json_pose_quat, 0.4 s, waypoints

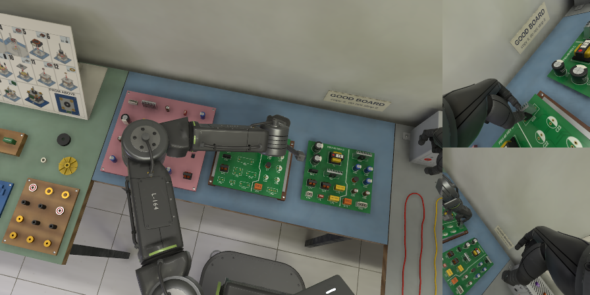R 439 -200 356, 0 0 -100, 97 26 0, 29, tips 13 10 104, 12 68 105, 6 37 63, -8 34 56, -18 32 50. L 530 64 64, -7 3 -100, -98 18 8, 0, tips 12 -31 104, 14 -47 105, 5 -37 53, -8 -36 47, -18 -35 43. Base. Camera 152 145 1009, 31 7 -95, 22 -98 0
{"right": {"position": [0.439, -0.200, 0.356], "rotation": [0.001, 0.610, 0.793, 0.000], "gripper": 0.029, "thumb": [0.013, 0.010, 0.104], "index": [0.012, 0.068, 0.105], "middle": [0.006, 0.037, 0.063], "ring": [-0.008, 0.034, 0.056], "little": [-0.018, 0.032, 0.050]}, "left": {"position": [0.530, 0.064, 0.064], "rotation": [0.019, 0.640, -0.767, -0.035], "gripper": 0.000, "thumb": [0.012, -0.031, 0.104], "index": [0.014, -0.047, 0.105], "middle": [0.005, -0.037, 0.053], "ring": [-0.008, -0.036, 0.047], "little": [-0.018, -0.035, 0.043]}, "base": [0.000, 0.000, 0.000]}

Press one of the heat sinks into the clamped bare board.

{"right": {"gripper": 0.030, "middle": [0.006, 0.037, 0.062], "ring": [-0.008, 0.034, 0.055], "little": [-0.018, 0.033, 0.050]}, "left": {"position": [0.530, 0.065, 0.064], "thumb": [0.016, -0.055, 0.093], "index": [0.018, -0.022, 0.091]}}
